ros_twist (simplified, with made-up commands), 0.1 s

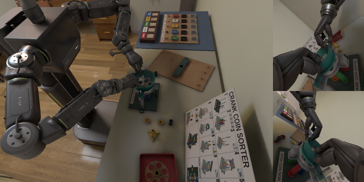R 476 -96 975, 32 28 -91, 57 71 42, 0, tips 14 33 104, 22 43 105, 6 44 104, -8 36 47, -18 35 43. L 474 -7 974, 33 -23 -92, -61 69 -39, 0, tips 12 -34 104, 20 -44 105, 5 -45 104, -9 -36 47, -18 -35 42. Base. Camera 629 -543 1556, -19 57 -80, 98 19 -10

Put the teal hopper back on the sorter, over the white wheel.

right_twist: {linear: {x: -0.002, y: -0.001, z: -0.032}, angular: {x: 0.00, y: 0.00, z: 0.00}}
right_gripper: {position: 0.000}
right_thumb: {thumb_x: 0.000, thumb_y: 0.000, thumb_z: 0.000}
right_index: {index_x: 0.000, index_y: 0.000, index_z: 0.000}
right_middle: {middle_x: 0.000, middle_y: 0.000, middle_z: 0.000}
right_ring: {ring_x: 0.000, ring_y: 0.000, ring_z: 0.000}
right_little: {little_x: 0.000, little_y: 0.000, little_z: 0.000}
left_twist: {linear: {x: 0.000, y: 0.000, z: -0.033}, angular: {x: 0.00, y: 0.00, z: 0.00}}
left_gripper: {position: 0.000}
left_thumb: {thumb_x: 0.000, thumb_y: 0.000, thumb_z: 0.000}
left_index: {index_x: 0.000, index_y: 0.000, index_z: 0.000}
left_middle: {middle_x: 0.000, middle_y: 0.000, middle_z: 0.000}
left_ring: {ring_x: 0.000, ring_y: 0.000, ring_z: 0.000}
left_little: {little_x: 0.000, little_y: 0.000, little_z: 0.000}
cmd_vel: {linear: {x: 0.000, y: 0.000}, angular: {z: 0.00}}
